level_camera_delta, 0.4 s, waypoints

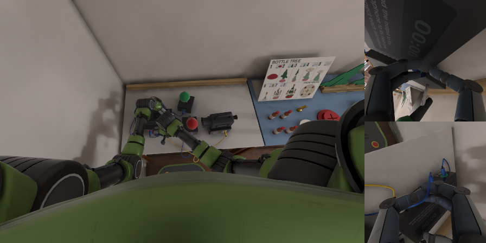R -150 882 266, -58 82 6, -80 -58 18, 0, tips 0 -1 128, 12 2 131, -12 2 130. L -104 908 442, 54 84 2, -37 22 90, 14, tips 0 16 129, 12 -15 130, -12 -15 131. Base. Camera 984, 0 93 37, 100 0 0

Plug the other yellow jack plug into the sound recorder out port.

R508502486500500500501t500511493i500491494m500491494 L501508500499500500519t500518508i500500501m500500500
